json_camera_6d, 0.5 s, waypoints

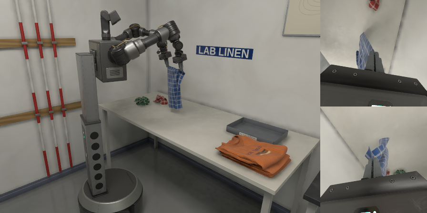R 179 -312 1853, 19 85 49, -85 39 -35, 2. L 70 -379 2047, 26 89 37, 86 -39 34, 2. Base. Camera 736, 1 -95 -32
{"right": {"position": [0.179, -0.312, 1.853], "rotation": [0.485, 0.352, -0.800, -0.854, 0.389, -0.347], "gripper": 0.002}, "left": {"position": [0.070, -0.379, 2.047], "rotation": [-0.449, -0.227, 0.864, 0.856, -0.388, 0.342], "gripper": 0.002}, "base": [0.000, 0.000, 0.000]}

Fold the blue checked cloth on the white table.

{"right": {"position": [0.238, -0.318, 1.895], "rotation": [0.490, 0.349, -0.798, -0.834, 0.454, -0.313], "gripper": 0.000}, "left": {"position": [0.127, -0.387, 2.093], "rotation": [-0.444, -0.233, 0.865, 0.838, -0.451, 0.308], "gripper": 0.000}, "base": [0.000, 0.000, 0.000]}
